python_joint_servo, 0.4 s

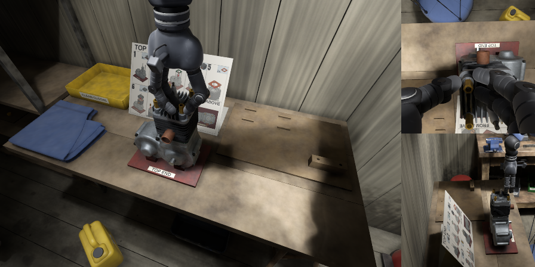R joints 130 9 -96 121 -69 34 128, 486 142 302, -1 1 -100, 21 98 0, 17, tips 0 -21 176, 15 16 177, -15 20 178. Torso joints 612. Base. Camera 133 15 607, 66 15 -74, 21 -98 0
arm.servo_j([2.260, 0.164, -1.667, 2.106, -1.201, 0.589, 2.236])
arm.gripper.move(0.017)
arm.move_thumb(0.000, -0.021, 0.176)
arm.move_index(0.015, 0.016, 0.177)
arm.move_middle(-0.015, 0.020, 0.178)
torso.move(0.612)
base.move(0.000, 0.000, 0.000)

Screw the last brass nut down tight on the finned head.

arm.servo_j([2.302, 0.168, -1.710, 2.115, -1.149, 0.603, 1.552])
arm.gripper.move(0.018)
arm.move_thumb(0.000, -0.022, 0.176)
arm.move_index(0.015, 0.018, 0.178)
